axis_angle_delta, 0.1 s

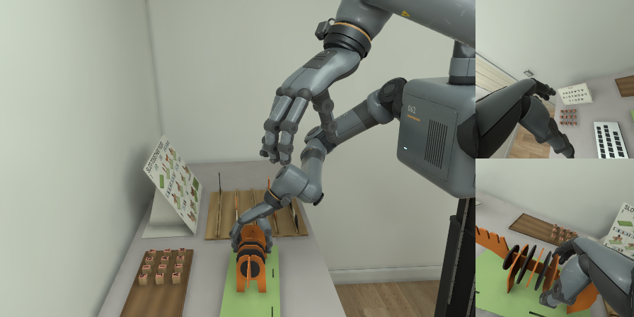R 573 -40 113, 6 23 -97, 95 -31 -1, 71, tips 16 2 123, 28 91 124, 6 89 124, -16 83 121. L 539 333 533, 0 0 -100, -91 -42 0, 96, tips 17 13 122, 29 -106 123, 6 -107 125, -18 -107 121. Base. Camera 686 844 701, -9 -94 -34, -99 11 -4

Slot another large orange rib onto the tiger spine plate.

right position: 0.0 0.0 0.0; gripper: 7.3; thumb: 0.0 -0.1 0.0; index: 0.0 0.2 0.0; middle: 0.0 0.1 0.0; ring: 0.0 0.2 0.0
left position: 0.0 0.0 0.0
